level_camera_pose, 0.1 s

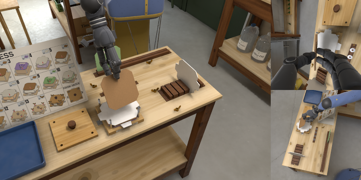R -79 553 651, 27 86 -42, -46 50 73, 0, tips 0 -11 176, 15 10 178, -15 10 178. Base. Camera 1626, 0 70 71, 100 0 0
R480638413527586458454550573000t500500500i500500500m500500500 B500500500

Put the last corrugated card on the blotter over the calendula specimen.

R479645412524584452462554575000t500512494i500491496m500490496
